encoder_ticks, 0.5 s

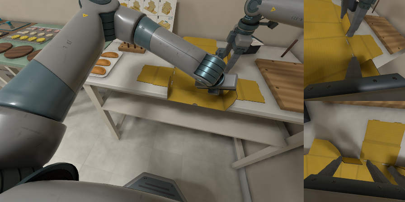R joints 107 31 -103 77 -80 85 -44, 734 -222 54, 11 0 -99, -99 2 -11, 98. L joints 104 5 -104 113 51 -58 115, 573 -199 19, 51 -49 -71, -29 -87 39, 0. Torso joints 549. Base. Camera 130 17 409, 62 14 -77, 23 -97 0
3262,2404,881,2928,1137,3015,1546,98,3229,2108,862,3333,2629,1390,3361,0,549,0,0,2048

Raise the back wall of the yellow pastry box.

3296,2399,899,2910,1244,3145,1536,90,3224,2104,855,3323,2639,1395,3353,0,548,0,0,2048
